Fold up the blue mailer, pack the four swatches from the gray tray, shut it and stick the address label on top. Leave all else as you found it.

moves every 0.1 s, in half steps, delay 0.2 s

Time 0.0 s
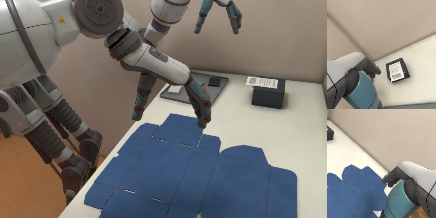C532 R499585369500600501599500487119t521486652i530630654m506630655e368542328 L545578503499600501401499513119t521513652i530370654m506370654e472608563

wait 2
R501502502
R499504503e501510502
R498508505e503522505
R499512507501502502500e503530505
R501512511503502501500e508530507
R502518515e509534509
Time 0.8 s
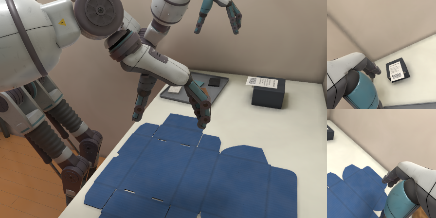C532 R499586370499600501599501487119t521486652i530630654m506630655e368544328 L545578503499600501401499513119t521513652i530370654m506370654e472608563

R503518521501500502500e512540509
R506518527501500502500e518546513
R508518532504500503500e524552514
R511518537504498503500e529554516
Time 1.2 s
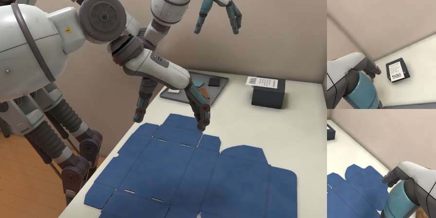C532 R500590374499600502599502486119t521486652i530630654m506630655e370552330 L545578503499600501401499513119t521513652i530370654m506370654e472608563

R515518544e535554517
R519514551502496499500e539552522
R519510556502494499500e545552523
R521506559500494500500e552548524
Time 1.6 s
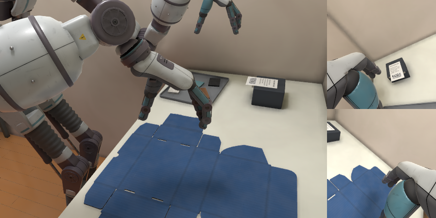C532 R502593382497600504599503487119t521486652i530630654m506630655e376563334 L545578503499600501401499513119t521513652i530370654m506370654e472608563

R524504564500494500500e557546525
R525498566500492500500
R523498567500492500500
R524492564499492498500
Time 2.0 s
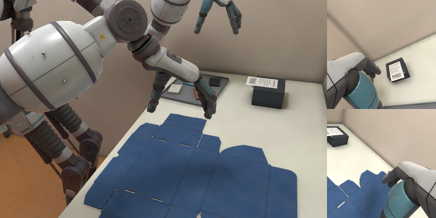C532 R507595395497600504600503492119t521486652i530630654m506630655e387574339 L545578503499600501401499513119t521513652i530370654m506370654e472608563

R523488563498492496500
R520488560498492496500
R517488555499492498500e552512519
R515488549497494499500e547506515
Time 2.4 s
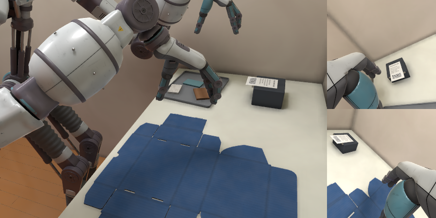C532 R512593409498600503600502498119t521486652i530630654m506630655e400581345 L545578503499600501401499513119t521513652i530370654m506370654e472608563

R513488541496494497500
R509488534
R506492524499496498500
R503494514
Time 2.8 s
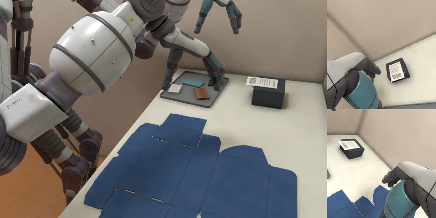C532 R516590419499600500600501503119t521486652i530630654m506630655e411583349 L545578503499600501401499513119t521513652i530370654m506370654e472608563

hold
R501500502
hold
hold
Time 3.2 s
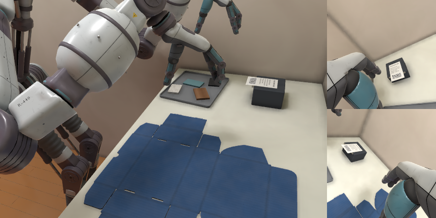C532 R517589423500600500600500505119t521486652i530630654m506630655e414584351 L545578503499600501401499513119t521513652i530370654m506370654e472608563

hold
Re501508506
Re503532526
Re505554543
Re507560551
Re509558554
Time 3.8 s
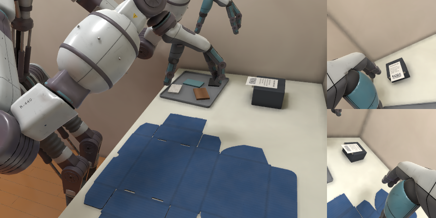C532 R517589423500600500600500505119t521486652i530630654m506630655e414587353 L545578503499600501401499513119t521513652i530370654m506370654e472608563

Re509554557
Re511554560
Re512552562
Re513548564
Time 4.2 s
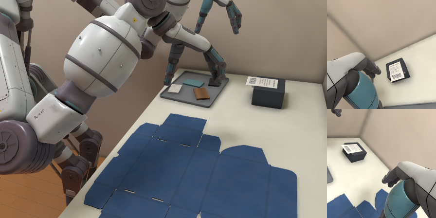C532 R517589423500600501600500505119t521486652i530630654m506630655e416600364 L545578503499600500401499513119t521513652i530370654m506370654e472608563

Re513544566
R500502500e514542567
Re515540569
R500500500e515530556
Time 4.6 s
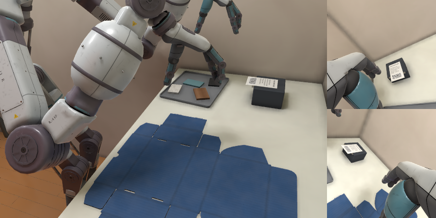C532 R517589423500600501600500505119t521486652i530630654m506630655e418611378 L545578503499600501401499513119t521513652i530370654m506370654e472608563

Re508512527
hold
hold
hold
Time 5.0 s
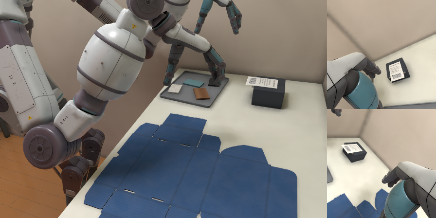C532 R517589423500600500600500505119t521486652i530630654m506630655e420617389 L545578503499600501401499513119t521513652i530370654m506370654e472608563

hold
hold
B499498498
B498495494
B496491490
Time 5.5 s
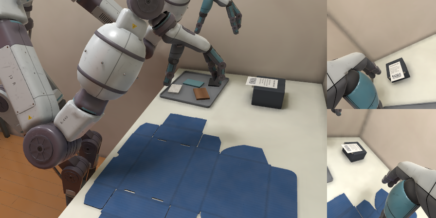C532 R517589423500600500600500505119t521486652i530630654m506630655e420617389 L545578503499600501401499513119t521513652i530370654m506370654e472608563

B495488487
B493484483
B492481480
B490478476
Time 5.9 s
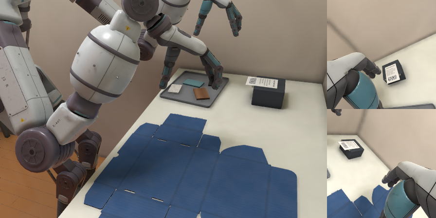C532 R513589416500600500600500502119t521486652i530630654m506630655e415617385 L544578495499600500401499516119t521513652i530370654m506370654e471608558

B489476473
B488473470
B487470468
B486468466
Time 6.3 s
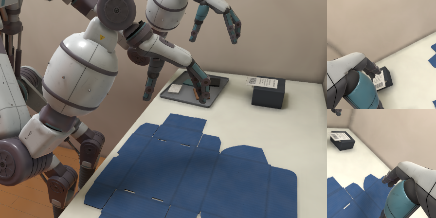C532 R502589398500600500600500495119t521486652i530630654m506630655e402617374 L538578475499600500403499523119t521513652i530370654m506370654e470608542

B485467463
B484465461
B483464460
B483463459
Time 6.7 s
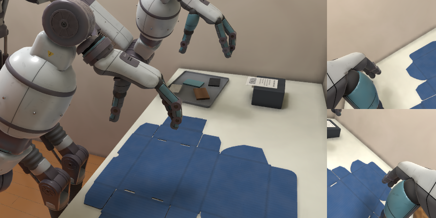C532 R483589373500600500599500485119t521486652i530630654m506630655e381617359 L526578445499600501405499532119t521513652i530370654m506370654e466608519

B483462458
B482461458
B482461458
B482462457
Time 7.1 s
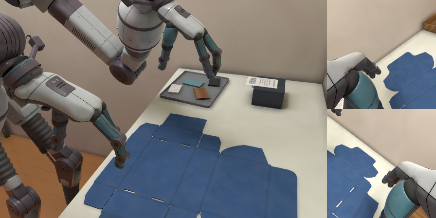C532 R460589349500600500597500475119t521486652i530630654m506630655e354617344 L511578416499600501409499542119t521513652i530370654m506370654e458608493

B483462458
B483463459
B483464461
B484466462
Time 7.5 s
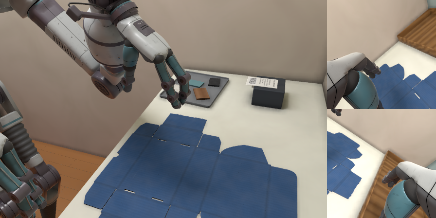C532 R426589321500600500592500461119t521486652i530630654m506630655e324617332 L486578380500600501416499555119t521513652i530370654m506370654e446608467

B485467464
B486469466
B487471468
B489474471
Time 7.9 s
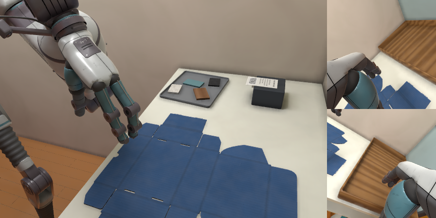C532 R399589304500600500588500452119t521486652i530630654m506630655e296617325 L465578357500600501422499563119t521513652i530370654m506370654e433608445

B490476474
B491479477
B492482481
B494486484
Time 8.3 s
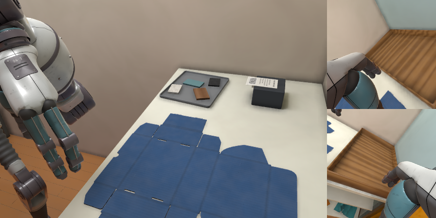C532 R371589290500600500582500443119t521486652i530630654m506630655e274617322 L442578335500600501429499571119t521513652i530370654m506370654e421608429

B495489488
B497492491
B498496495
hold
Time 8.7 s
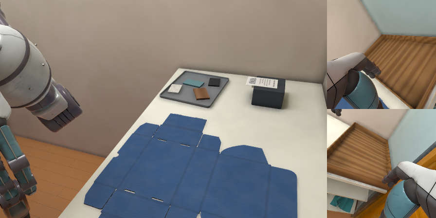C532 R357589284500600500579500439119t521486652i530630654m506630655e262617321 L430578326500600501433499574119t521513652i530370654m506370654e414608420

hold
hold
hold
hold
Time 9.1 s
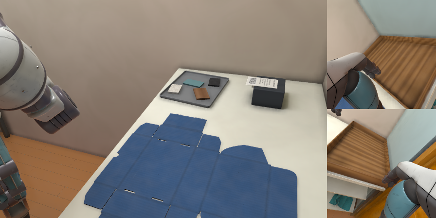C532 R355589283500600500579500438119t521486652i530630654m506630655e260617321 L428578325500600501434499575119t521513652i530370654m506370654e413608419

R516504516t500501500i500499500m500499500e487488484 L510504515499498503500
R535510538500498500500t500504501i500496501m500495500e490486482 L524510535499494507500
R555516559500496500500t500508501i500492501m500492500 L536518553497492511500
R567520572500494500500t500510501i500490501m500490500 L545522564498490513500
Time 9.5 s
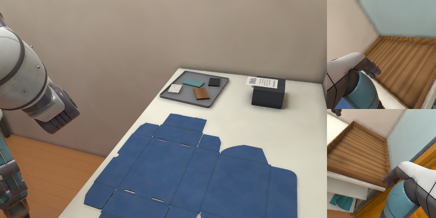C532 R356590285500600500579500438119t521487652i530629654m506630654e259616320 L429578326499600501433499574119t521513652i530370654m506370654e413609420

R573522578t500511500i500490500m500489500 L550522570498490513500
R572522577500496500500t500510500i500490500m500489500 L548520570496490514500
R572524577502494499500t500510500i500490500m500489500 L547524568496490514500e504516562
R572522577502494499500t500506500i500490500m500489500 L547522568498490513500e527502581
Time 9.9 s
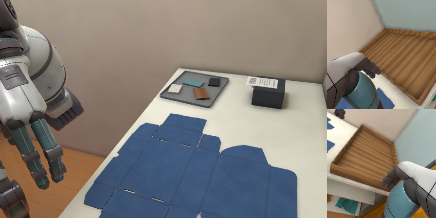C532 R370594299500600500581500441100t522498653i530618655m506619654e266617322 L438582338490600498429494570119t521513652i530370654m506370654e412613430

R572522577t500506500i500496500m500495500 L548522570498490513500e542488600
R572522577499496498500t500505500i500497500m500496500 L549522571499490514500e542480609
R570522578499494498500t500503500m500499500 L548524570497490515500e540476613
R572520577500494500500t500510500i500493500m500496500e551498513 L547520568496490514500e534472616
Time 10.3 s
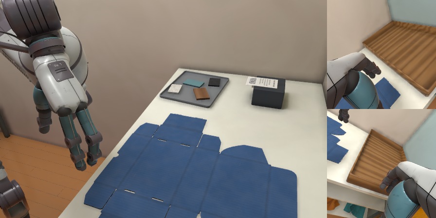C532 R383598313500600500582500443080t522507653i530607655m506607654e279621328 L446587351482598495425489565119t521513652i530370654m506370654e416614447

R572522577502494499500t500501500i500499500m500499500e545484491 L547522568496490514500e530466616
R571522575e541474475 L549520569496488514500e526460618
R569524576502496499500m500501500e545470470 L548524570497488515500e516464608
R572520577502494499500e551458460 L546522571496490514500e497482582
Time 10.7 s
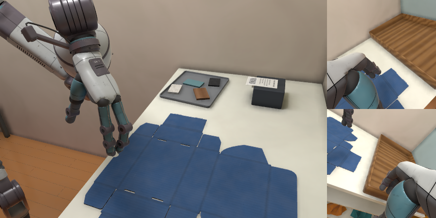C532 R401603332500600500585500447068t522515653i530602655m506604655e290620330 L457592368471595491421482559119t521513652i530370654m506370654e424608472

R572520577502494499500e556448453 L545522569496490514500
R571522575502494499500e562440454 L547524568496490514500
R571522575e565452478 L547524568498490513500
R573522574502496499500e568476515 L548524570498490513500
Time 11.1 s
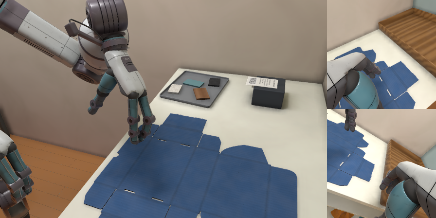C532 R416608349499600499586500450073t521511653i530604655m506604654e302611322 L467597383462592486419475553119t521513652i530370654m506370654e425603490

R572522577502494499500e566496541 L546524571498490513500
R572522577e565502551 L546524571499488514500
R570522578501496497500e564500554 L548522570499488514500
R572522577501494497500e561496556 L547522568498490513500
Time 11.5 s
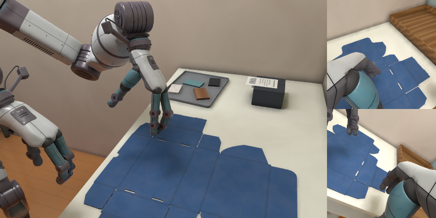C532 R429612363499600499588501452073t521511653i530604655m506604654e317605324 L475601395455588482418468549119t521513652i530370654m506370654e420604499

R572520577502494499500e565478539 L547522568498490513500
R572518577502496499500e573448512 L545524569498490513500
R572520577501496497500e580426497 L546524571498490513500
R574520576501494497500e584414499 L545524569498490513500
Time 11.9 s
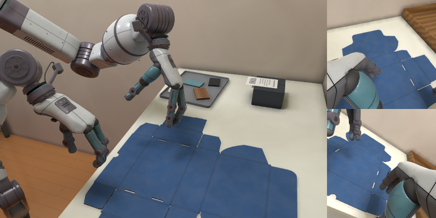C532 R447618382499600500590501456073t521511653i530604655m506604654e332602334 L486606412447581476419460542119t521513652i530370654m506370654e418603504

R572522577502494499500e584410511 L545526569498490513500
R572520577502496499500e583408522 L545524569498490513500
R572520577502496499500e576428542 L546522571498490513500
R570520573502494499500e559462566 L545522569498490513500
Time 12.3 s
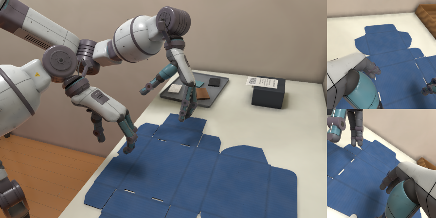C532 R462622399499600499591500459073t521511653i530604655m506604654e350585336 L496611427441575470420452537119t521513652i530370654m506370654e417602508

R560516563e540484567 L538520557499490510500
R544510547504498498500e527492553 L527512540499492507500
R522506524 L512508521
L503500505500500500500
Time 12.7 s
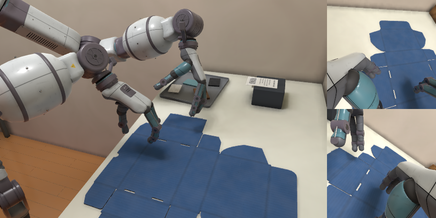C532 R477627414499600499593501462073t522511653i530604655m506604654e364574349 L505615441437568463423445532119t521513652i530370654m506370654e419599510

hold
hold
R501512502 L500512500
R502524504 L503524501
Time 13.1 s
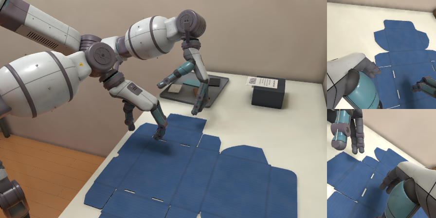C532 R480627417500600500593500462073t521511653i530604655m506604654e365574352 L507616443436567462423444531119t521513652i530370654m506370654e420598511

R501536502 L503536501
R501540502499498498500 L502542499
R500542500 L499542498
R500536500 L498534501
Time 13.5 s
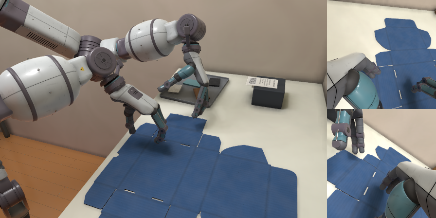C532 R480632418500600500593500463073t521511653i530604655m506604654e365576353 L507621444436567462423444531119t521513652i530370654m506370654e419599510

R500524500 L501524502
R500516500e499500503 L500516500
hold
L500504500
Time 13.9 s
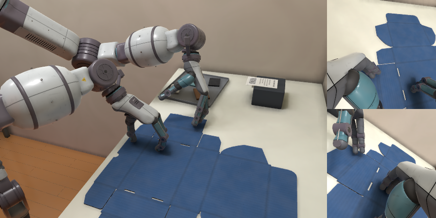C532 R480639418500600500593500463073t521511653i530604655m506604654e363579355 L507628443436567462423444531119t521513652i530370654m506370654e417601510

Rm500501500
hold
hold
L500506500
Ri500500499 L500508500
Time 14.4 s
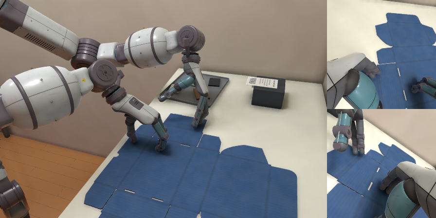C532 R480639418501600500593499463073t522511653i530604655m506604654e363578355 L507629443436567462423445531119t521513652i530370654m506371654e417601510

L500508500m499498500
hold
Lm498496500
Ri500500501m500501501
Lm497496500
R500510500 L500508500m497495500
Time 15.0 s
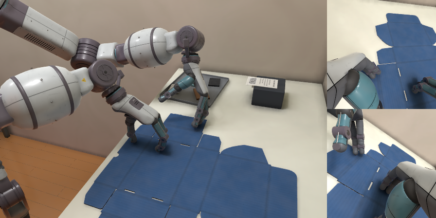C532 R480639418500600500593500463073t522511653i530605654m506605654e363578355 L507629443437568462422445531119t521514652i530370654m507372654e416601510

R498512501 L498508501
R489512504t499500501 L487508505m497494500
R473512508 L471510509502498504500
R457512513 L456510515m496494499
R445514517 L444510519
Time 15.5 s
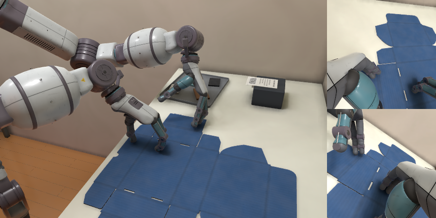C532 R479639418501600500593499463073t521512653i530605655m506605655e363579355 L506629444437568462422446531119t521514652i530370654m507371655e415602510

R442514519500498500500t500498499e479520475 L439510522m496493499
R441514521t500500499i500499500m500499500e480516477 L439510522
R442514519t501505500i500495500m500497500e473530485 L439510522501498506500m497492499
R442514519t501508500i500494500m500496500e463550500 L441510521
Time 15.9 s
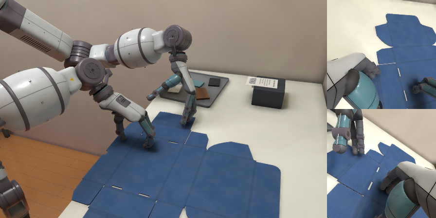C532 R468639422501600500593499464072t521513654i530604655m506606655e359583350 L495629448438569462421446530119t521514652i530370654m506372655e406606516

R451514515499500503500t501506500i500497500e467546502 L451510518
R463512511t500503500i500501500m500497500e478526501 L464506513m496493499
R482512505t500499500i500502500 L489490504499500507500m496493499
Rt500497500i500503500m500499500 L511470496499496510500e526476513
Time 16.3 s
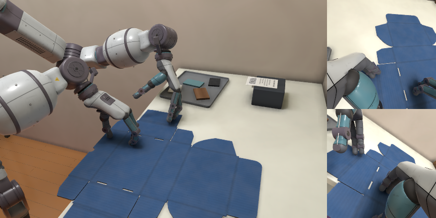C532 R458639426502600500593499464068t522515653i530600655m506606654e353590349 L485629452439569461421446529119t521514652i530370654m506370654e395610521

R499512498t500496500 L530464492496488518500m499498500e544462517
R499512498499500503500 L538472495495482523500m502504501e544468505
R501510497498498496500t500497500i500503500 L538486495491478525500m503506501e536474503
R501510497495498491500m499500500 L536496494491476525500e529476507
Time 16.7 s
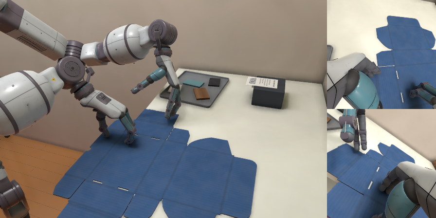C532 R455640427502600500593498464067t522516653i530600655m506604654e352591349 L484624452436564458423442527119t521514652i530370654m503364653e398606524

R498510496493500483500i500503500m500501500e479526500 L535496497491476525500e524484498
R497508499491500475500e464546509 L533496498491476525500e522496486
R494510501489500472500e455554514 L532498496491476525500
R491510500488500470500e451554515 L531496494490476524500
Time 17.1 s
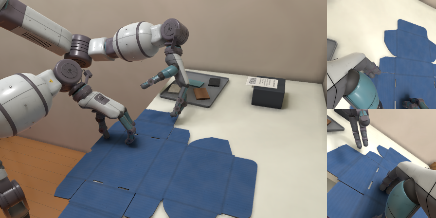C532 R455640427510599497593490466070t522513653i530603655m506604654e350593348 L492621450434548443432429519119t521514652i530370654m505369654e405601524

R491512500488500470500t500499500i500501500e448554517 L532496496492476523500
R492512502488500470500e450554521 L532498496493478524500
R494512501488502470500t499498500e448552522 L532498496491478525500
R494512501488502470500e449548524 L531500494491476525500
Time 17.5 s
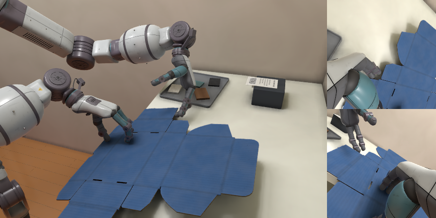C532 R454641427530595489589468467072t522512653i530604655m506605654e340604351 L499619449438532429444418513119t521514652i530370654m505369654e409601520

R496512500491500475500e456538520 L531498494491476525500
R496510500492500482500m500501501e467528514 L531498494493476524500
R498510496494500489500e481516506 L533500493493476524500
R501508497 L535502492492478523500
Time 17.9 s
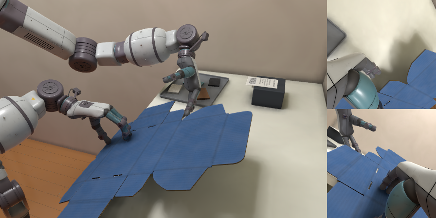C532 R454641427547587483581450470073t521512653i530605655m506605654e330614356 L505618447445517418457410510119t521514652i530370654m505369654e412602515

Rt499499500 L540508489494484517500
Rm499500500 L541516487497490511500
L528512489
hold
